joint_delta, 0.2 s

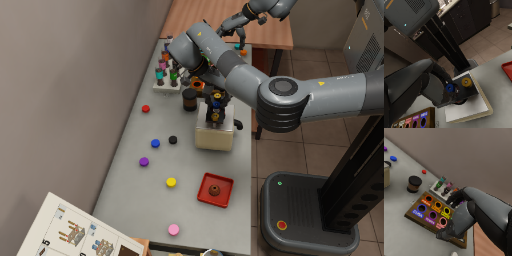R joints 42 99 -64 141 38 -51 78, 490 -261 996, 1 0 -100, 100 -1 1, 73, tips 17 2 123, 28 91 125, 6 91 125, -13 40 67. L joints 79 37 -74 80 121 -99 -109, 508 49 983, 0 1 -100, 98 19 1, 23, tips 17 -25 124, 25 -64 125, 6 -64 124, -14 -42 56. Torso joints 702. Base. Camera 472 717 1642, 12 -64 -76, -99 -16 -2

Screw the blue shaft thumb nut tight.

R497498498499494500503501t500500500i500501500m500501500r500500500 L472575514568522632687503t500500499i500496500m500499500r500501503 T503 B500500500
